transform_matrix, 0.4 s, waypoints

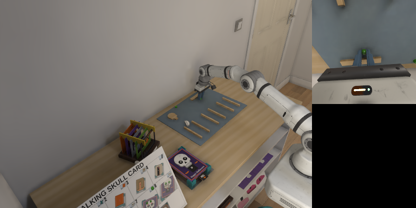R 817 -189 21, 13 -1 -99, 3 100 -1, 13. Base. Camera -34 1005 1049, 59 -54 -59, -70 -71 -5
matrix: -0.990 0.029 0.134 0.817 0.028 1.000 -0.009 -0.189 -0.135 -0.005 -0.991 0.021; gripper: 0.013
base: 0.000 0.000 0.000

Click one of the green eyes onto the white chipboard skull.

matrix: -0.990 0.029 0.135 0.809 0.028 1.000 -0.009 -0.174 -0.135 -0.005 -0.991 0.069; gripper: 0.000
base: 0.001 0.000 0.001
